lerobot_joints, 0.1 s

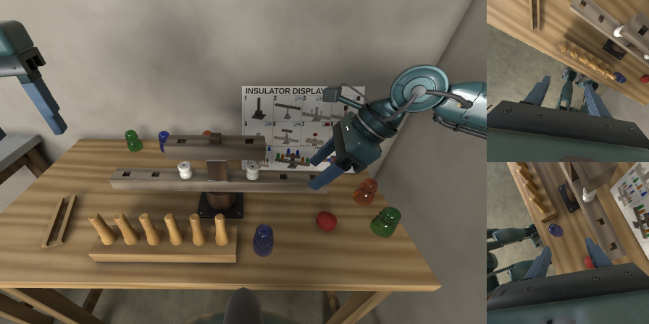R joints 94 58 -85 113 -74 70 -21, 437 -150 236, 10 47 -87, 97 -25 -3, 66. L joints 127 63 -93 108 116 -113 64, 368 301 381, 0 -1 -100, 25 -97 1, 66. Torso joints 355. Base. Head 0 40. Camera 114 0 533, 77 0 -64, 0 -100 0
{"right_j1.pos": 93.6, "right_j2.pos": 58.2, "right_j3.pos": -85.3, "right_j4.pos": 113.1, "right_j5.pos": -73.6, "right_j6.pos": 69.7, "right_j7.pos": -21.2, "right_grip.pos": 60, "left_j1.pos": 126.8, "left_j2.pos": 63.3, "left_j3.pos": -93.0, "left_j4.pos": 107.5, "left_j5.pos": 116.5, "left_j6.pos": -112.7, "left_j7.pos": 64.0, "left_grip.pos": 60, "t1.pos": 355.5, "forward.pos": 0.0, "left.pos": 0.0, "turn_left.pos": 0.0, "pan.pos": 0.0, "tilt.pos": 40.1}

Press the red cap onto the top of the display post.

{"right_j1.pos": 88.7, "right_j2.pos": 61.8, "right_j3.pos": -88.5, "right_j4.pos": 111.8, "right_j5.pos": -79.7, "right_j6.pos": 67.4, "right_j7.pos": -23.1, "right_grip.pos": 60, "left_j1.pos": 126.8, "left_j2.pos": 63.3, "left_j3.pos": -93.0, "left_j4.pos": 107.5, "left_j5.pos": 116.4, "left_j6.pos": -112.7, "left_j7.pos": 64.0, "left_grip.pos": 60, "t1.pos": 355.5, "forward.pos": -0.1, "left.pos": 0.0, "turn_left.pos": 0.0, "pan.pos": 0.2, "tilt.pos": 40.2}
